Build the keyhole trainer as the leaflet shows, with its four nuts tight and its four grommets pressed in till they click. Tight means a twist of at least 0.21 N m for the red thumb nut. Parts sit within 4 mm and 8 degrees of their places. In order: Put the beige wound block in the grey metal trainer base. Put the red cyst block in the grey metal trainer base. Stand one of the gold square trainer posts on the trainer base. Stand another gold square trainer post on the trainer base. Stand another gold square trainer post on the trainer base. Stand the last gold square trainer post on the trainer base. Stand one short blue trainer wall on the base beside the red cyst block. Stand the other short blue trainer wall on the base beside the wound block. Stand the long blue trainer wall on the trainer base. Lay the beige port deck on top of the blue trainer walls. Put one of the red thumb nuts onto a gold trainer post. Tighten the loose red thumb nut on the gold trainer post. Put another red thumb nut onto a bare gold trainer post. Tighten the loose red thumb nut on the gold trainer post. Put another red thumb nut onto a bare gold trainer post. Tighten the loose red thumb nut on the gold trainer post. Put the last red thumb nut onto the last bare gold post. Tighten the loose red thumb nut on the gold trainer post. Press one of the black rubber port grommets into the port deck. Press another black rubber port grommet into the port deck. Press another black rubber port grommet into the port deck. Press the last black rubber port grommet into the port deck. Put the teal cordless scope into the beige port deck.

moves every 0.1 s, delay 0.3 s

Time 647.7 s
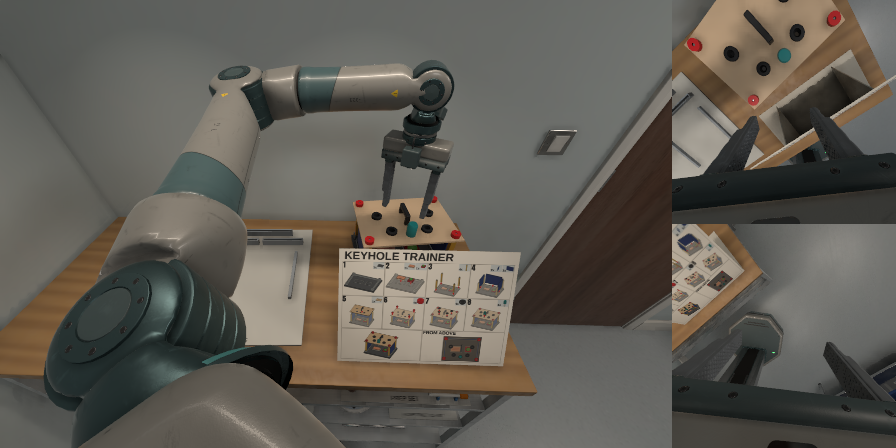C541 R616555259500600500567500426128e637504178 L541596378500600499586500449080e457536385 E547541

hold
hold
hold
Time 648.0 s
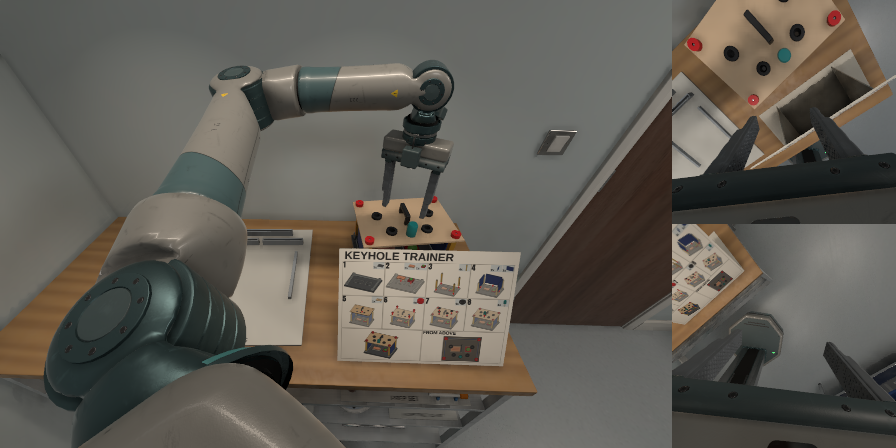C541 R616555259500600500567500426128e637504178 L541596378500600499586500449080e457536385 E547541

done
